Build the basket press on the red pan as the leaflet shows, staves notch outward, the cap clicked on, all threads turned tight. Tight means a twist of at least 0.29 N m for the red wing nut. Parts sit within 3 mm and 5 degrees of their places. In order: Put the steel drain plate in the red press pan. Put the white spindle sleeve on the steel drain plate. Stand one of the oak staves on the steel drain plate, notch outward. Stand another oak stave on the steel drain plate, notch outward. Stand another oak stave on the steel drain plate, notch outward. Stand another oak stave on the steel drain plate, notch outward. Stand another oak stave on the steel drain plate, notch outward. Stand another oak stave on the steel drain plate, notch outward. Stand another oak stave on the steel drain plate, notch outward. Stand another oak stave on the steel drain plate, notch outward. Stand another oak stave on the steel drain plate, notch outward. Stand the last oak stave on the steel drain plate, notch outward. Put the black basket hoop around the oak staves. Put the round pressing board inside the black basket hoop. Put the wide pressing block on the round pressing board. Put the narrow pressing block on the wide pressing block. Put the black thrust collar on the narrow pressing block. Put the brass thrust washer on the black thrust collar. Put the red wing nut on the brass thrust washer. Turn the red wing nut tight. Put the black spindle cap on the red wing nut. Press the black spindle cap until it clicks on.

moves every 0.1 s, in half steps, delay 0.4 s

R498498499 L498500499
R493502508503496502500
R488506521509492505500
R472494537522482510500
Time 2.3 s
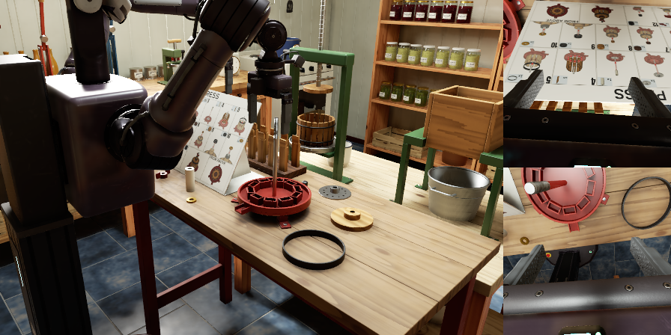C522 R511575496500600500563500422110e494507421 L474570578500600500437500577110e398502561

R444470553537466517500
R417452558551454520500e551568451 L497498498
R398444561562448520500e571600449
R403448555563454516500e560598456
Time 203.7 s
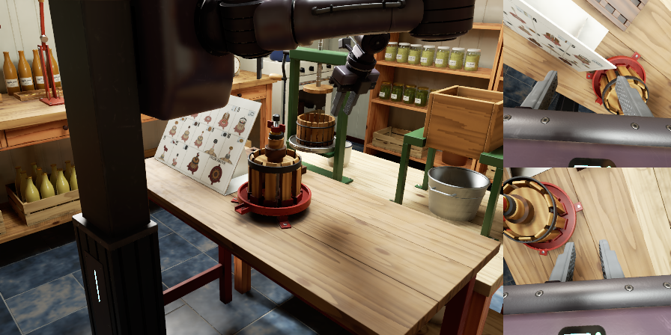C522 R560571515482593533590502544030e573503418 L496557565500600500595500469075e424465574

hold
R496498500
hold
hold
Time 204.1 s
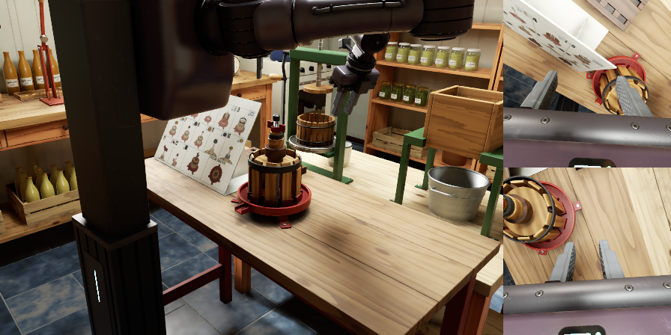C522 R560571515482593533590502544030e573503419 L496557565500600500595500469075e424465574

hold
R497500498
hold
hold
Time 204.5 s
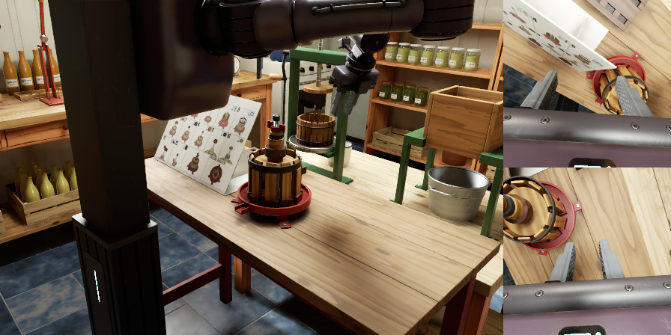C522 R559571516483593533590501544030e573503419 L496557565500600500595500469075e424465574

hold
hold
hold
hold
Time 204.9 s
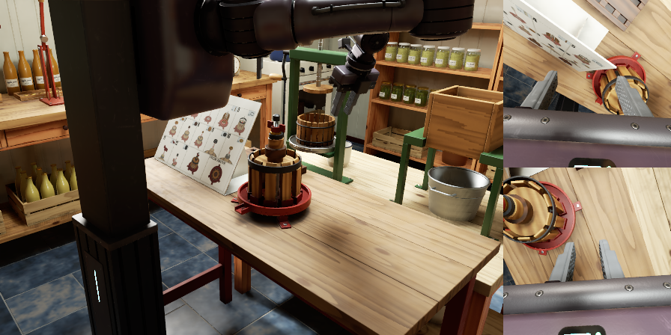C522 R559571516483593533590501544030e573503419 L496557565500600500595500469075e424465574

done
